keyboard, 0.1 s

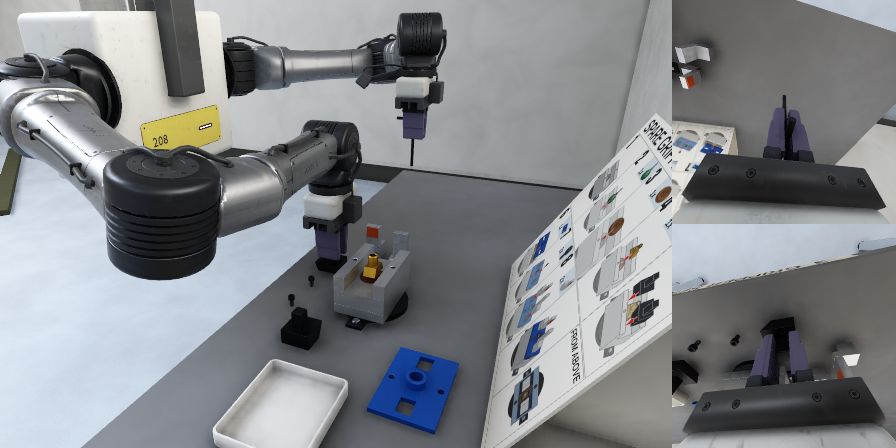R -12 350 701, 0 100 0, 43 0 90, 16. L 147 205 902, 0 100 0, 40 0 92, 5. Base. Camera 390, -1 40 92, 100 2 0

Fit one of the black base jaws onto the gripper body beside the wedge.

R> r6 x16 L> x5
